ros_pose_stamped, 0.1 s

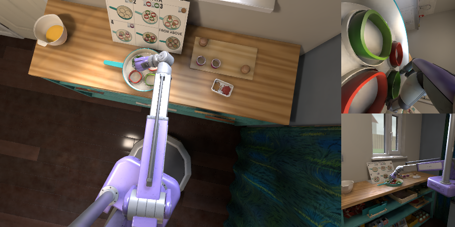R 617 413 27, 32 59 -74, -88 48 0, 40, tips 15 5 122, 16 87 123, 7 33 70, -7 29 65, -17 31 57. Base. Camera 364 61 1105, 7 4 -100, 47 -88 0
pose: {position: {x: 0.6174, y: 0.4132, z: 0.0274}, orientation: {x: -0.477, y: 0.801, z: 0.187, w: 0.309}}
gripper: {position: 0.0400}
thumb: {thumb_x: 0.0148, thumb_y: 0.0049, thumb_z: 0.1222}
index: {index_x: 0.0158, index_y: 0.0872, index_z: 0.1226}
middle: {middle_x: 0.0068, middle_y: 0.0326, middle_z: 0.0702}
ring: {ring_x: -0.0071, ring_y: 0.0287, ring_z: 0.0650}
little: {little_x: -0.0167, little_y: 0.0307, little_z: 0.0568}
base: {forward: 0.0000, left: 0.0000, turn_left: 0.000}

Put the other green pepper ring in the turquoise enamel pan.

pose: {position: {x: 0.6175, y: 0.4132, z: 0.0306}, orientation: {x: -0.477, y: 0.801, z: 0.187, w: 0.309}}
gripper: {position: 0.0409}
thumb: {thumb_x: 0.0148, thumb_y: 0.0043, thumb_z: 0.1222}
index: {index_x: 0.0157, index_y: 0.0872, index_z: 0.1227}
middle: {middle_x: 0.0068, middle_y: 0.0327, middle_z: 0.0702}
ring: {ring_x: -0.0082, ring_y: 0.0287, ring_z: 0.0650}
little: {little_x: -0.0167, little_y: 0.0308, little_z: 0.0576}
